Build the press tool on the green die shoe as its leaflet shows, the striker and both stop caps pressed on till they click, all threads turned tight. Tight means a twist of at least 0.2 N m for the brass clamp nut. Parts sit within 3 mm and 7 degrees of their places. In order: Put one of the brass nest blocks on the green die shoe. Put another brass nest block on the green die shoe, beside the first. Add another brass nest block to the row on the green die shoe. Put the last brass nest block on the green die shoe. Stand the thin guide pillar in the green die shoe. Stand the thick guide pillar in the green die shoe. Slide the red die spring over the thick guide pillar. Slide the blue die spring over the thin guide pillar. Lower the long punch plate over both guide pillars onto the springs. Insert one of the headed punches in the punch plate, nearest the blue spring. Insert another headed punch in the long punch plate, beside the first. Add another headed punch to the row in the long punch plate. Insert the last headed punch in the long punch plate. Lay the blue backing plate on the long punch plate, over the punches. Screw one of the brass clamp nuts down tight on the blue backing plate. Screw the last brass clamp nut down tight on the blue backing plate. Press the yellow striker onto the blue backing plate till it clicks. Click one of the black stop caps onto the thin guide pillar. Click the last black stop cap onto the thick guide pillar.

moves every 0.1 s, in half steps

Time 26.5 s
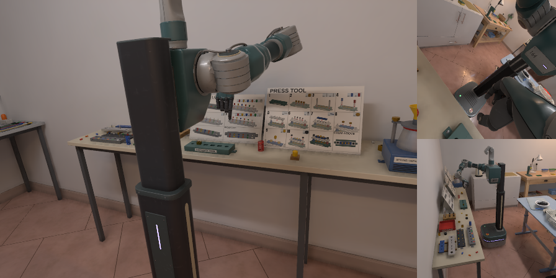C518 R521559522500600500492500400022t515521624i515572626m506544574r490540566l479539559e572491492

R500458500e502464499
R499464498e501466502
R497458500e500458500
R496460498e498460501
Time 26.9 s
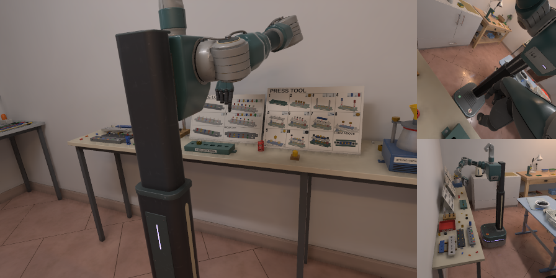C518 R522552522499600500492500400022t515521624i515572626m506544574r490540566l479539559e572483492

R496462498e500462500
R497470500e501468502
R497482500e500478503
hold
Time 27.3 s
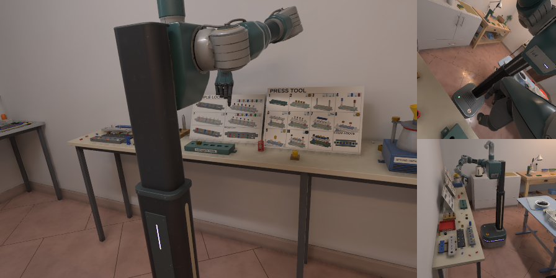C518 R521546522500600500492500400022t515521624i515572626m506544574r490540566l479539559e572476492

hold
hold
hold
hold
B500498501
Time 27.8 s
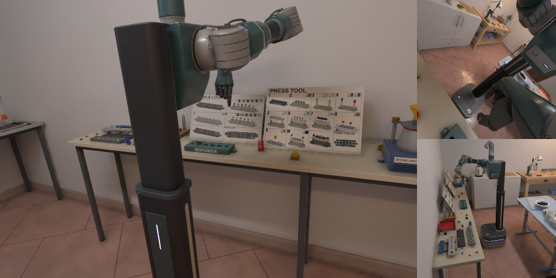C518 R521546522500600500492500400022t515521624i515572626m506544574r490540566l479539559e572476492

B499494502
B499488504
B499482506
B498477508
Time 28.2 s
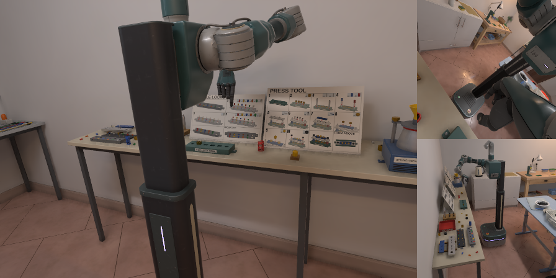C518 R524546521500600500493500400022t515521624i515572626m506544574r490540566l479539559e575476491

B498473509
B497468511
B497463512
B497459514
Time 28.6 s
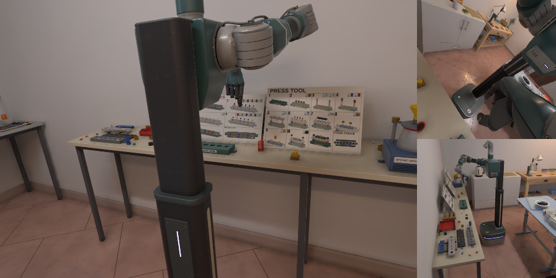C518 R532546516500600500496500400022t515521624i515572626m506544574r490540566l479539559e584476488

B497456515
B497452517
B496448518
B496445519
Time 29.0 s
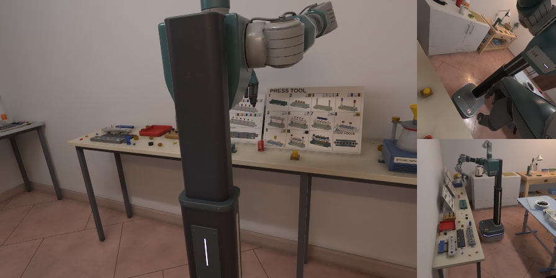C518 R547546509500600500501500400022t515521624i515572626m506544574r490540566l479539559e599476484

B496443519
B496441520
B496440521
B496439521
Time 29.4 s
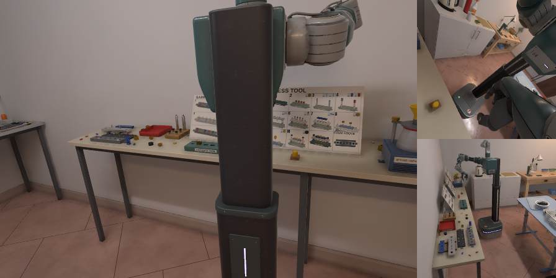C518 R564546501500600500507500400022t515521624i515572626m506544574r490540566l479539559e616476479

B496438521
B496437521
B496437522
B496438522
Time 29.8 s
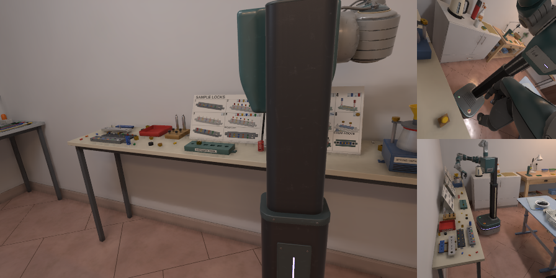C518 R579546495500600500512500401022t515521624i515572626m506544574r490540566l479539559e635476476

B496439521
B496440520
B496442519
B496445519
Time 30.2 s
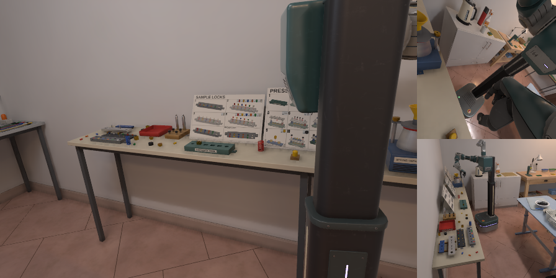C518 R599546489500600500518500402022t515521624i515572626m506544574r490540566l479539559e654476474

B496448518
B497451517
B497455516
B497459515
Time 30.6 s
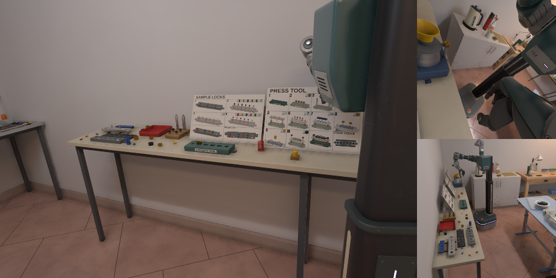C518 R613546486500600500523500403022t515521624i515572626m506544574r490540566l479539559e669476473

B497463513
B497467511
B498471509
B498476508
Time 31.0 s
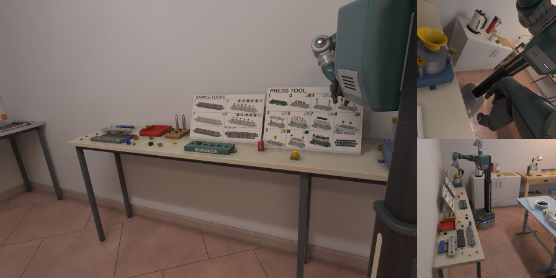C518 R622546484500600500525500403022t515521624i515572626m506544574r490540566l479539559e680476472

B499481507
B499487505
B500492503
hold
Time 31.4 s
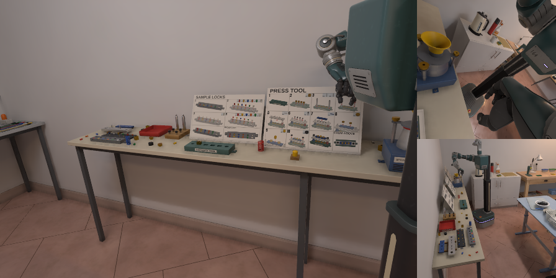C518 R627546483500600500527500404022t515521624i515572626m506544574r490540566l479539559e685476472

hold
R499500498
hold
hold
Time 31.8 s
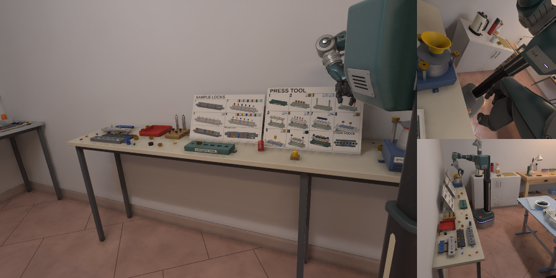C518 R626546483500600500527500404022t515521624i515572626m506544574r490540566l479539559e685476472

R508498497500512500500
R518496496500528500500
R535496496501550502500
R549494495503568500500
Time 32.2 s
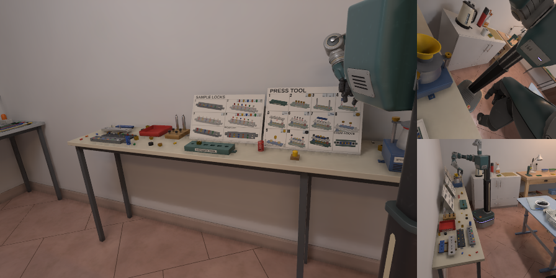C518 R631545483499600500503500400022t515521624i515572626m506544574r490540566l479539559e691476470

R561492493503582500500
R563490494504588502500
R563492494504590502500e603496414
R565492495503592500500
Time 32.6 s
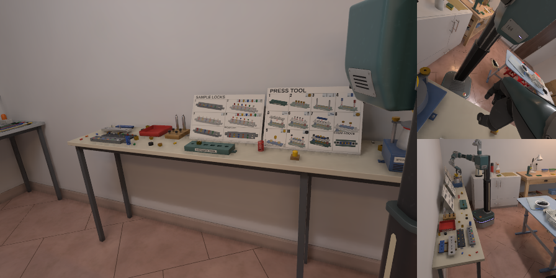C518 R643544482499600503452502413022t515521624i515572626m506544574r490540566l479539559e712475455

R571496503502592499500
R581502516502588499500
R590514541504572499500
R594526566503552498500
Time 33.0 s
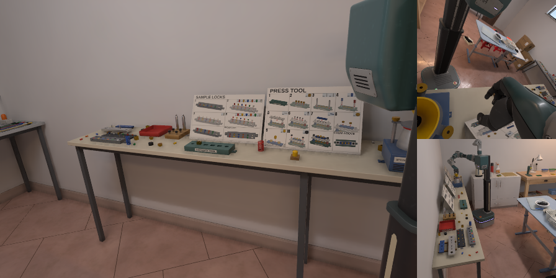C518 R662545488502600504409503459022t515521624i515572626m506544574r490540566l479539559e728477437

R592538583502532499500
R585542586502520499500e492518519
R572548576503512498500
R560554560502508496500
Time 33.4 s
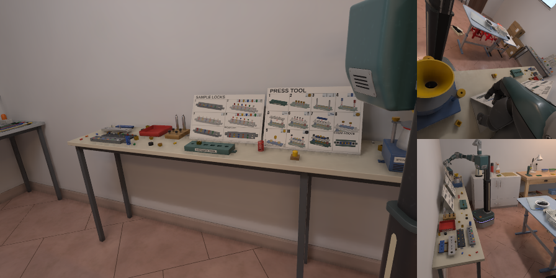C518 R679554505503600504404504473022t515521624i515572626m506544574r490540566l479539559e727481439

R541562539500506497500
R525566526
R511570514
R505574506
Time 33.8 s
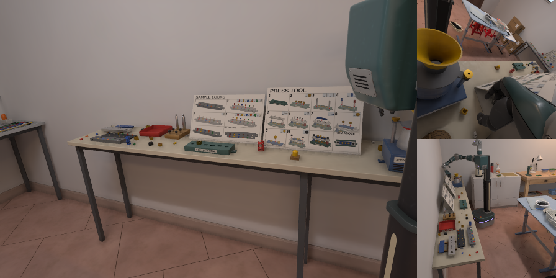C518 R684568510504600504403504475022t515521624i515572626m506544574r490540566l479539559e724488445

R500576500502500499500
R498576497
R496574498
R496574498
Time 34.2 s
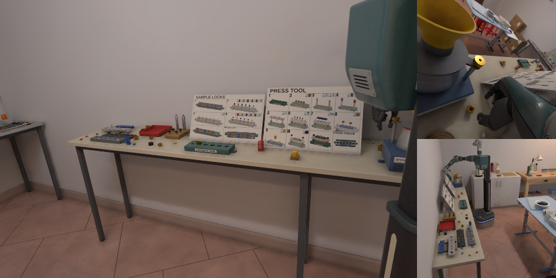C518 R684584510504600504403505475022t515521624i515572626m506544574r490540566l479539559e722496448

R496570498
R498564497
R498548497
R498534497e487514510
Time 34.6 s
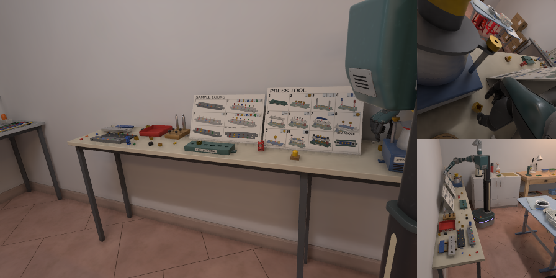C518 R684596510504600504403505476022t515521624i515572626m506544574r490540566l479539559e719503450

R498516497e492504506
hold
hold
hold
R497506500t500502500i500496500
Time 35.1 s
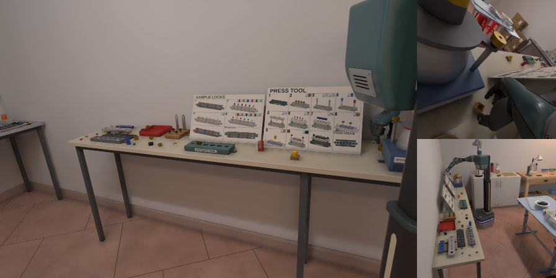C518 R684597510504600504403505476022t515521624i515572626m506544574r490540566l479539559e718503451

R497514502t500504500i500494500
R495522504t500504500i500494500
R495526504502500499500t500504500i500494500
R497524500t500504500i501494500
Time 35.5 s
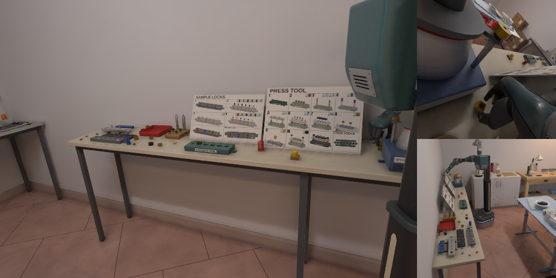C518 R684601511504600504403505476015t515525624i515566626m506544574r490540566l479539559e716506453

R498516497t500504500i501494500
R498506497t500504500i501494500
Rt499504500i500494500
Rt500504500i500498500
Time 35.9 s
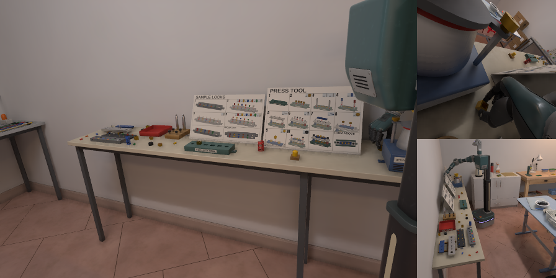C518 R684604511504600505403505476008t515529625i516560626m506544574r490540566l479539559e716508453

Rt500504499i500495498
Rt501508497i502491496m500500498r500500498l500500498
Rt501512496i502487495m500500497r500500497
Rm500500497l501500497
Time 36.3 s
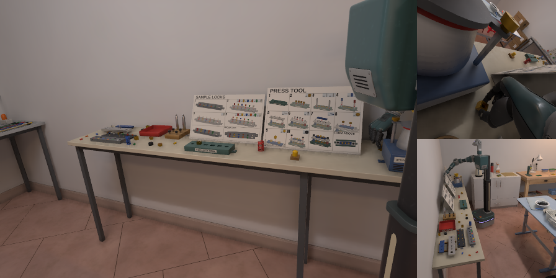C518 R684604511504600505403505476007t515530624i516558625m506544572r490540564l479539558e716508453

Rt501512497m500500497r500500497
Rm500500497r500500497l501501498
Rm500500497l500500498
Rm500500497r500500497l500500498
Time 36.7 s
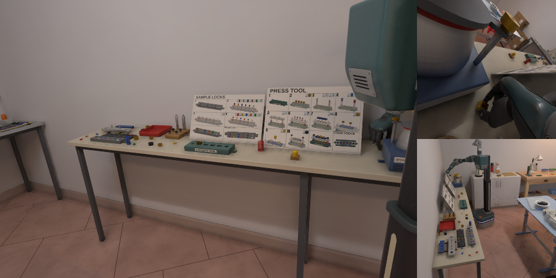C518 R684604511504600505403505476006t515530624i516558625m507544569r490540561l479540555e716508453

hold
Rm500500497r500501497l500501498
hold
hold
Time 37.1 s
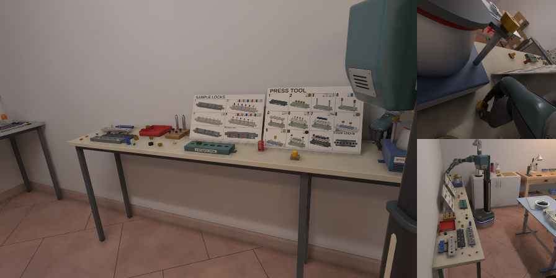C518 R684604511504600505403505476007t515530624i516558625m507544565r490541558l479540553e716507453

R496478498m500500497r500501499l500501498
R496458498
R497434500
R499422498r499501499
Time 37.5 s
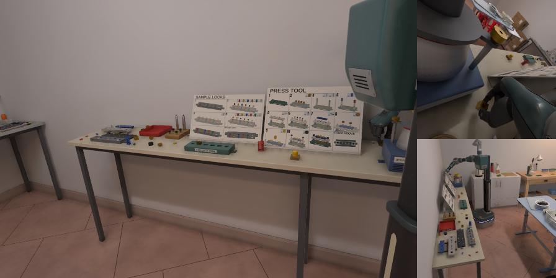C518 R684597511505600505403506476007t515530624i516558625m507545563r490542557l478541551e718503451

R499412498
R498412497
R498412497
R496412498
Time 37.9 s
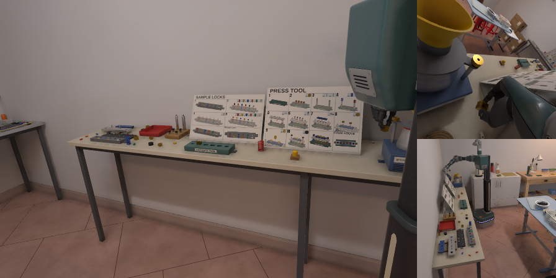C518 R684579511504600505403506475006t515530624i516558625m507545563r490542556l478541551e722494448

R498412497
R492412493
R482412484498498501500e509458483
R469414471498496501500
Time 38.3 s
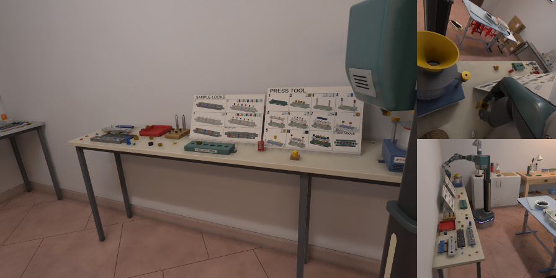C518 R683564510504600505403506475006t515530624i516558625m507545563r490542556l478541551e725486444

R448424447498492501500
R431436424498488501500
R418448412498486501500
R411456409498480501500
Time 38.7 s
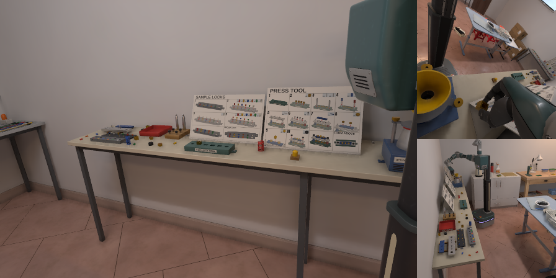C518 R670548496503600505405505468006t515530624i516558625m507544563r490542556l478541551e728479437

R411468415498460501500
R416478428497436502500e471484541
R432494452496418501500e455484563
R448504472496410501500
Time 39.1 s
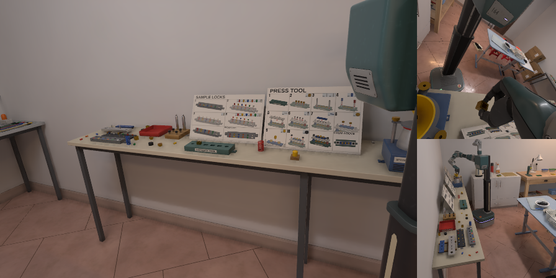C518 R655544482501600505425504434006t515530624i516558625m507545563r490542556l478541551e724476442

R461512485497408500500
R466514489497408500500
R468514492497408500500
R468512492497408500500
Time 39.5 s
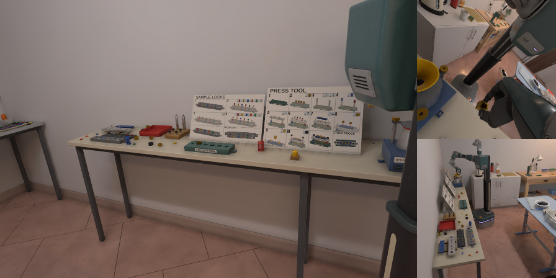C518 R649546480499600503472503404006t515530624i516558625m507545563r490542556l478541551e711476457

R468514492499408498500e431500554
R468514492500408497500e427494549
R467514493500408497500e428494544
R467514493499408498500t502513497m500501500r500501499
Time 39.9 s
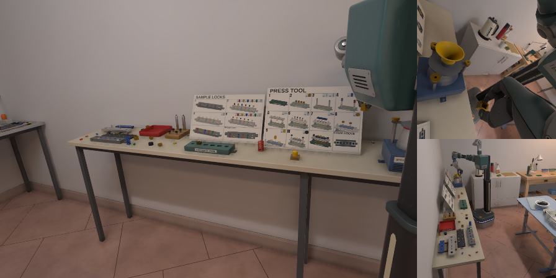C518 R643549479498600502535502406006t515530624i516558625m507545563r490542556l478541551e697475467

R468514492499408498500
R468512492500410497500e434474523
R471510492500418497500e435466518
R472510494500426497500e449474512
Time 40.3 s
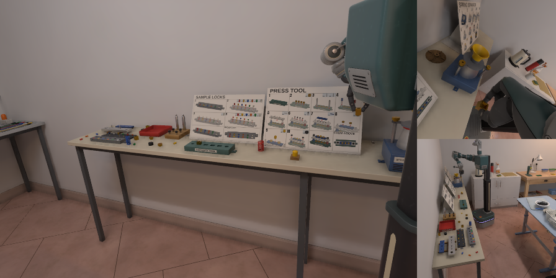C518 R636553477499600500587501452007t515530624i516558625m507545563r490543556l478541551e683472472

R478510494500438497500
R484508495502450499500
R486504495500466500500
R489502496500476500500
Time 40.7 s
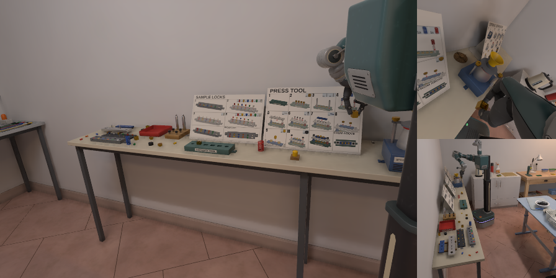C518 R633554477500600500599500486007t515530624i516558625m507545563r490543556l478541551e678471473

hold
hold
hold
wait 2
B502504502
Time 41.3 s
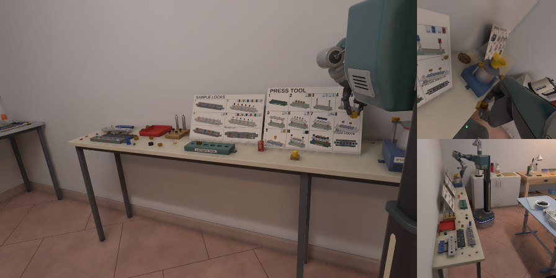C518 R632555477500600500600500491007t515530624i516558625m507545563r490543556l478541551e677471474

B504512504
B508522507
B511531511
B514540514
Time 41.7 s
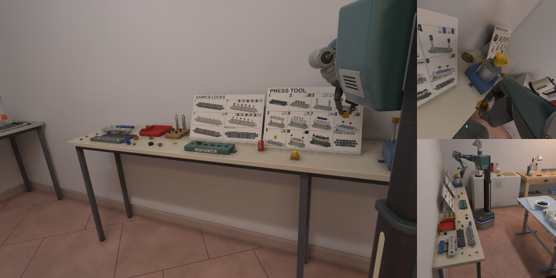C518 R624555480500600500600500493007t516530624i516558625m507545563r490543556l478541551e668471478

B517547517
B519554518
B521559520
B522564522
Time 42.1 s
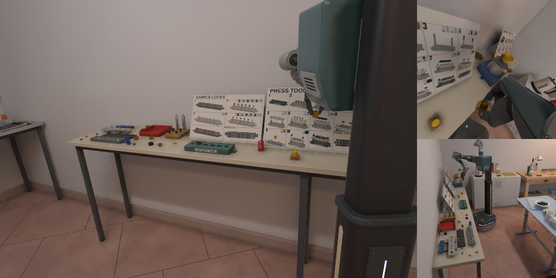C518 R598555489500600500600500498007t516530624i516558625m507545563r490543556l478541551e643471490

B523567523
B524570524
B524571524
B524570525
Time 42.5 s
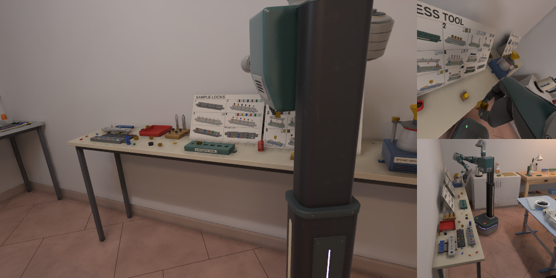C518 R564555500500600500600500505007t516530624i516558625m507545563r490543556l478541551e609471503

B523568524
B523565523
B521562521
B520557520
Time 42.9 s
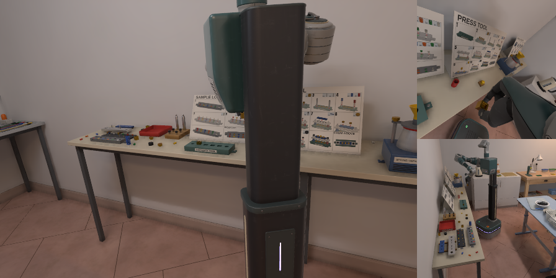C518 R534555507500600500599500510007t516530624i516558625m507545563r490543556l478541551e576471513

B517550517
B515543515
B512535512
B510527510
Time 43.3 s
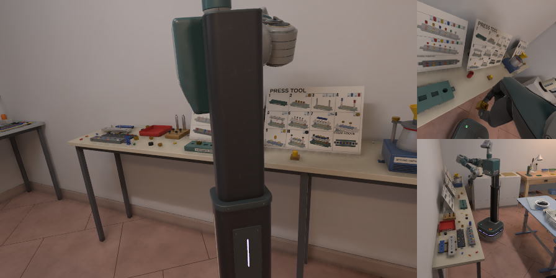C518 R507555511500600500599500515007t516530624i516558625m507545563r490543556l478541551e552471519

B507517506
B503508503
hold
hold
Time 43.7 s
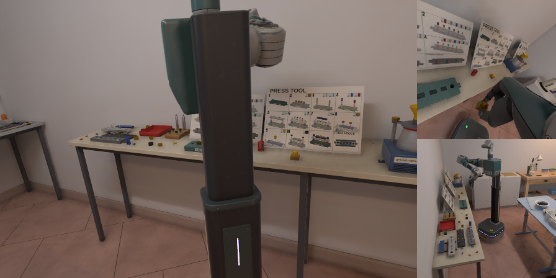C518 R501555512500600500599500517007t516530624i516558625m507545563r490543556l478541551e546471521

hold
Rt501513496i502489497
hold
hold
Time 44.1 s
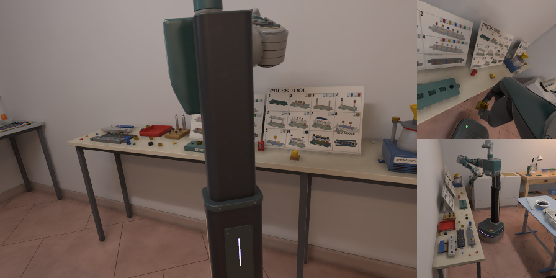C518 R502555512500600500599500516006t515531624i516559626m507545563r490543556l478541551e546471521

hold
hold
R495504514500490500500
R490510536500478500500t501511497i502487496
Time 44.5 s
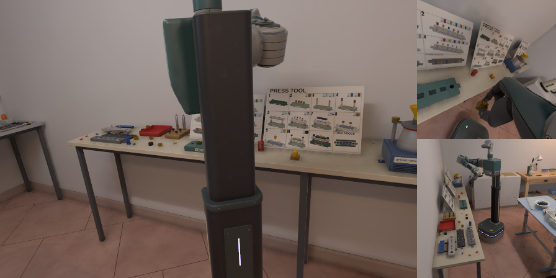C518 R502555512500600500599500517006t515532624i516560626m507545563r490543556l478541551e546471521

R482524565500462500500
R478536586500448500500
R475550601502436499500
R472560608503428500500
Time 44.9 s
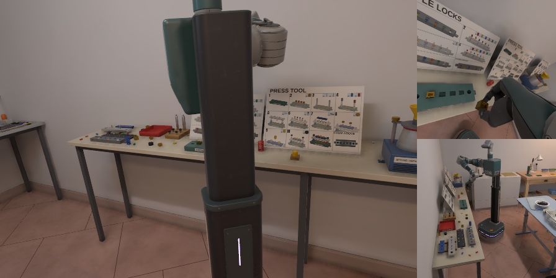C518 R498562529500600499587500549006t515531624i516559626m507545563r490543556l478541551e546474522

R473574605503426500500
R475582595503430500500e498538507
R481588576503440500500e506556508
R485588555501452502500e513572507
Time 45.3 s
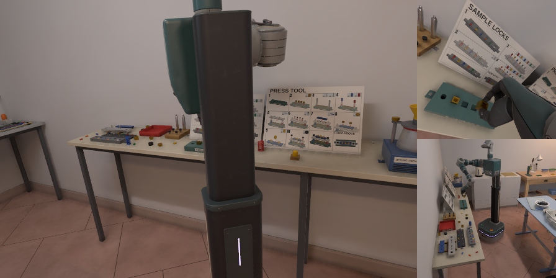C518 R493578549500600500555500584006t515531624i516559626m507545563r490543556l478541551e546482523

R491584530501470502500e512580506
R495570514501484502500
R497552502e507556499
R496534498e502544499
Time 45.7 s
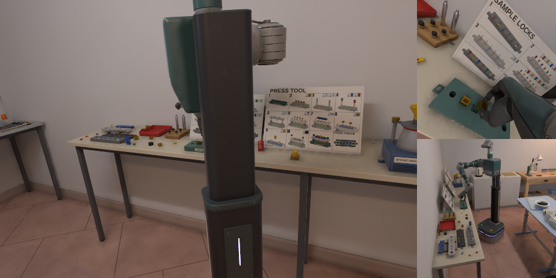C518 R492593554500600499542501591006t515531624i516559626m507545563r490543556l478541551e547495524

R499516498
hold
hold
hold
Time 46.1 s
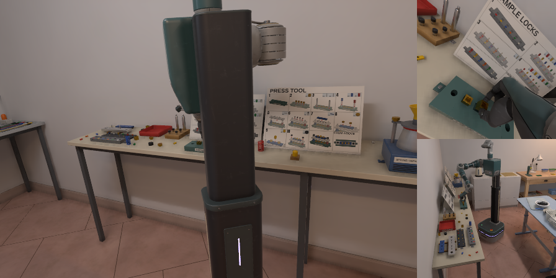C518 R492595554500600500542500591006t515531624i516559626m507545563r490543556l478541551e548498523

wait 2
R498500497500502497500
R498502497501504494500
R496504495501506494500
R498508497
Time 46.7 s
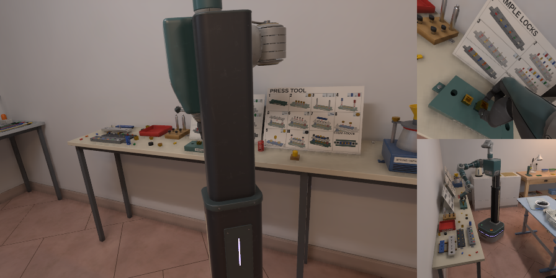C518 R492595554502600500544499590006t515531624i516559626m507545563r490543556l478541551e546499523

R499510498500502497500
R499508498
R499506498
R498506497e509516498
